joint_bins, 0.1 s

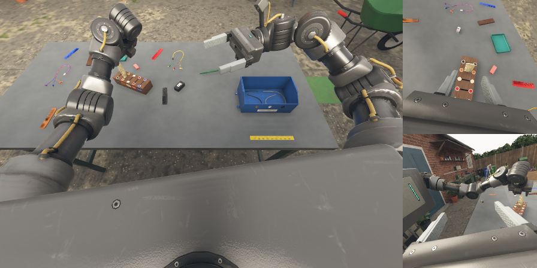R joints 64 47 -50 107 -43 42 -112, 481 -105 1171, -20 97 -10, 98 20 2, 110. L joints 62 6 -27 64 -30 -109 -85, 744 267 1025, 35 52 -78, 83 -56 0, 54. Torso joints 748. Base. Camera 112 -9 1423, 44 -7 -90, -15 -99 0

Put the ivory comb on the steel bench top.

128 128 128 128 128 128 128 255 128 131 125 123 128 135 129 126 128 128 128 128
